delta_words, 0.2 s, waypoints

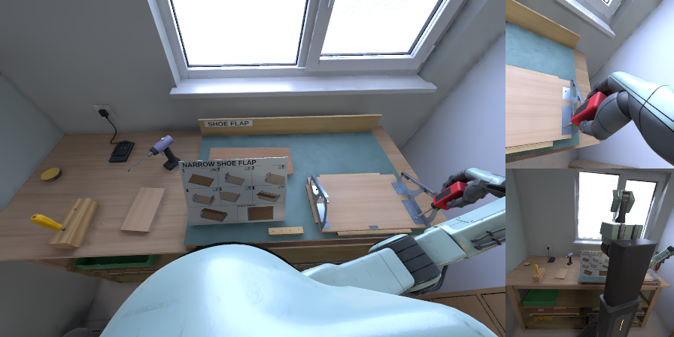R 659 556 307, -2 100 -1, 46 2 89, 35, tips 18 29 148, 30 84 150, 7 84 150, -13 51 67. Base. Head -20 52. Camera 799, 0 79 61, 100 0 0

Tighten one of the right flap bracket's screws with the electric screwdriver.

R right 1 down 4 away 1 tipaway 0 close 15t504537487i498480494m499481493r500499501 B500500500 E500500
